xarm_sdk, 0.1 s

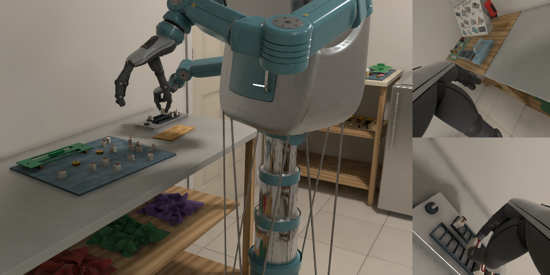R 32 -701 917, -11 -21 -97, 45 -88 14, 6, tips 15 32 124, 16 61 125, 7 45 63. L 469 56 1169, 0 0 -100, -100 0 0, 96, tips 15 12 123, 21 -106 124, 4 -106 125. Base. Camera 915 1009 1406, -51 -80 -31, -84 54 0
right.set_servo_cartesian([31.6, -700.9, 916.5, 172.0, 11.1, 25.4])
right.set_gripper_position(52)
right.move_thumb(15.1, 31.8, 123.9)
right.move_index(15.6, 60.7, 124.9)
right.move_middle(6.7, 44.8, 63.0)
left.set_servo_cartesian([469.5, 56.0, 1169.2, 180.0, 0.0, -89.9])
left.set_gripper_position(850)
left.move_thumb(15.2, 12.0, 123.1)
left.move_index(21.2, -105.7, 124.2)
left.move_middle(4.1, -106.2, 125.3)
base.move(0.0, 0.0, 0.0)

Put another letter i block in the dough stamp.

right.set_servo_cartesian([31.3, -701.1, 901.2, 170.3, 11.3, 25.0])
right.set_gripper_position(0)
right.move_thumb(16.8, 43.0, 120.2)
right.move_index(17.3, 49.9, 121.4)
base.move(0.0, 0.1, 0.0)
